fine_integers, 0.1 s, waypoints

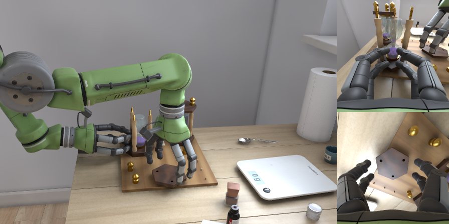R 543 -65 48, 0 0 -100, -55 84 0, 96, tips 19 -56 146, 18 56 147, -18 56 147, -18 -56 147. L 437 85 49, 98 11 -16, 11 -99 1, 13, tips 18 15 146, 18 -15 146, -18 -15 147, -18 15 147. Base. Camera 414 -733 506, 16 90 -41, 99 -16 4
54265,-6516,4832,-9013,30082,71,9567,1859,-5606,14648,1842,5561,14695,-1842,5601,14701,-1842,-5570,14692,43741,8496,4893,-23450,-1344,-19861,1347,1842,1469,14617,1842,-1478,14635,-1842,-1519,14658,-1842,1486,14652,0,0,0

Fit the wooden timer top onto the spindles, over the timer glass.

54390,-6530,3993,-9018,30095,76,9589,1857,-5623,14645,1842,5622,14684,-1842,5639,14696,-1842,-5625,14682,43537,8836,3952,-23627,-1386,-19632,1398,1842,1467,14615,1842,-1545,14715,-1842,-1595,14661,-1842,1528,14672,1,-3,2
